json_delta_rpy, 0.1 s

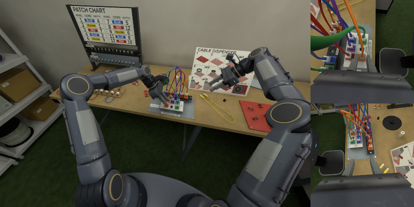R 618 -176 188, -1 62 -78, 100 0 0, 46. L 554 70 83, 0 -59 -81, -100 0 0, 25. Base. Camera 52 17 593, 66 15 -73, 22 -97 0

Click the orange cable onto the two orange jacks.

{"right": {"grip": 0.54}, "left": {"position": {"x": 0.0, "y": 16.4, "z": 9.5}, "rotation": {"roll": -0.2, "pitch": -0.1, "yaw": 0.0}}}
